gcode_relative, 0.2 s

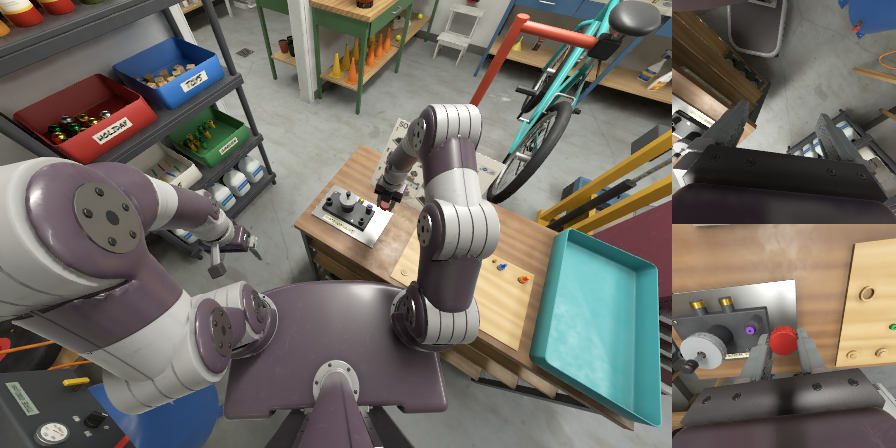R 472 -200 143, -1 0 -100, -49 -87 1, 37. L 236 248 280, 0 0 -100, 0 100 0, 94. Base. Camera 7 -1 856, 48 -1 -88, -3 -100 0

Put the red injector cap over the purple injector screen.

T1 G91 G1 X20.4 Y29.4 Z-2.4 A-0.3 B-0.1 C7.7 S26.0
